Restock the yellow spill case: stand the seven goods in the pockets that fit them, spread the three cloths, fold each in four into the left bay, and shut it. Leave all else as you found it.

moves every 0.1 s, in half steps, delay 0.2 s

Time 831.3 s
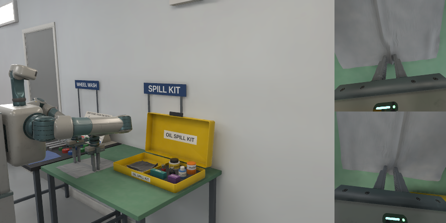C509 R377674701500600500567500574023e434581644 L330674743500600500433500426022e257568764

R501508496500500500493 L500504497500500500494
hold
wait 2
R501508496500500500492 L500504497500500500492
R501508496500500500492 L500504497500500500492
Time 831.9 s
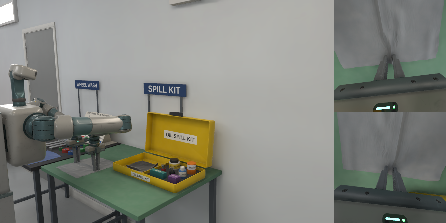C509 R377674701500600500567500574016e434581644 L330674743500600500433500426016e257568764

L500504497500500500495
hold
hold
hold
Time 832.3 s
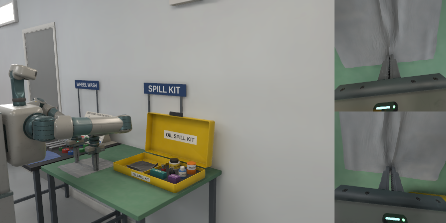C509 R377674701500600500567500574007e434581644 L330674743500600501433500426002e257568764

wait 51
R502500497 L500496497
R502488497 L500484497
R501466498500500500495 L500464497
R500442497 L500440497
R498424496e506446499 L500422497
R498414496 L499412494e489454494
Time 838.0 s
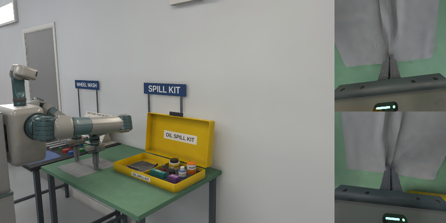C509 R377671701500600500567500574002e435580644 L330671744500600500433500426002e256568763

R500410497 L501410496e489450494
R501408498 L502408497499500502500
R500410497499500502500 L502410497
R500410497 L502410497
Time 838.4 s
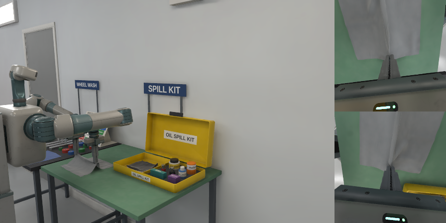C509 R377657701501600500567499574002e435571643 L330657743501600501433501426002e253561763

R497412498 L501412498
R494416498500504500500 L502418501500504500500
R486430499499510502500 L505428506499510502500e500466493
R476444499499518502500 L509442514498518503500e509468494
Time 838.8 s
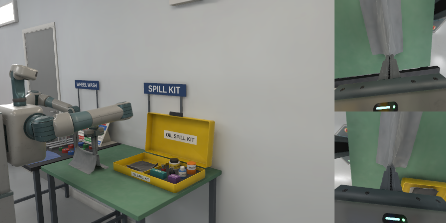C509 R377643701500600500567500574002e436562642 L331643743500600500433500426002e251553761

R464460501498526503500 L517458525499526504500e521480498
R454472501498534503500 L521472533499534504500e524488501
R447480501498540506500 L523480537499538504500
R444482501498542506500 L523482539498542506500
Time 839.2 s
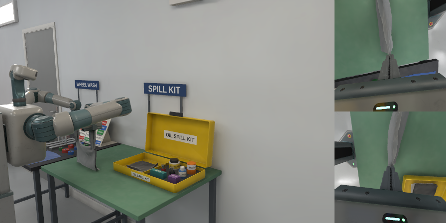C509 R372634701499600499575501566002e434555643 L332633746499600499425499434002e251548760

R444482501498542506500 L523482539498542506500
R444482501498540506500 L523482539498542506500
R444482501498540506500 L523482539499542504500
R444482501498542506500 L523482539499540504500
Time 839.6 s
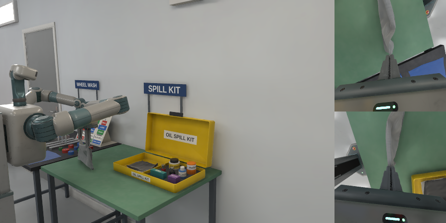C509 R363631702496600499588505547002e430553647 L336631753495600498412495453002e255547761

R444482501498542506500 L523482539499540504500
R446484502498542506500 L524482538499540504500
R444484506498542506500 L522484534499542504500e540496500
R443486510498542506500 L523486529499542504500
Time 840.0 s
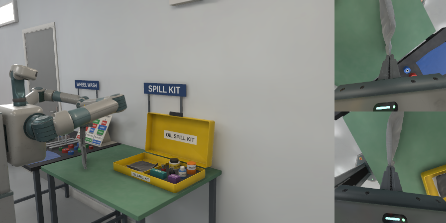C509 R354628703492600499596508525002e426551651 L340628760492600499404492474002e261547761

R441490513501542506500 L521490523501542506500
R438494517501540506500 L521492515501542506500
R439496519501540506500 L520496510501542506500
R438498524502542507500 L521496505502542504500
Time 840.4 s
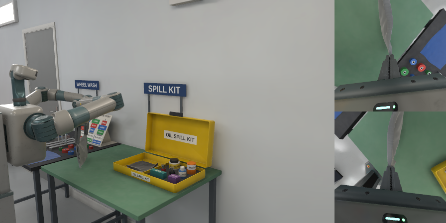C509 R345627705489599500599511501002e421549655 L344626765489599500401489498002e266547761

R437500525502542507500 L519498501504540505500
R437500528502542507500 L520500500504540505500e532498497
R435500527502540507500 L518500499504542505500e535498496
R437500528504542505500 L520500500501542506500e531496495
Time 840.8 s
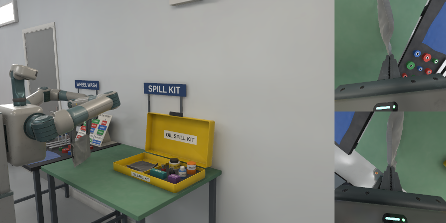C509 R335627710486599504597514478002e415548660 L347626767486599504403486521002e271547760

R437500528504542505500 L520500500501542506500e530502497
R437500528504542505500 L520500500501540506500
R435500527502540507500 L520500497504542505500
R439502525502540507500 L520500497504540505500
